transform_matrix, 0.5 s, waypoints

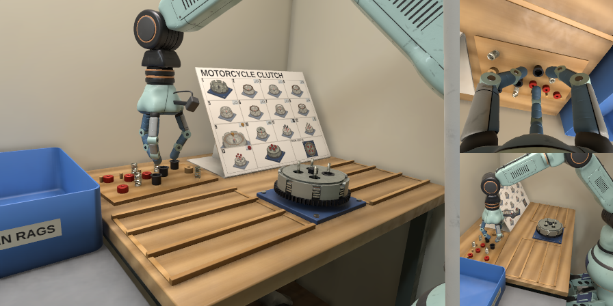R 475 280 79, -1 0 -100, 8 100 -1, 36, tips 0 -26 147, 22 13 147, -22 13 147. Base. Camera -197 486 258, 85 -47 -24, -48 -88 4
matrix: -0.997 0.077 -0.010 0.475 0.077 0.997 -0.005 0.280 0.010 -0.005 -1.000 0.079; gripper: 0.036; thumb: 0.000 -0.026 0.147; index: 0.022 0.013 0.147; middle: -0.022 0.013 0.147
base: 0.000 0.000 0.000

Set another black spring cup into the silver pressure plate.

matrix: -1.000 0.010 -0.001 0.487 0.010 1.000 0.003 0.294 0.001 0.003 -1.000 0.065
base: 0.000 -0.001 -0.001
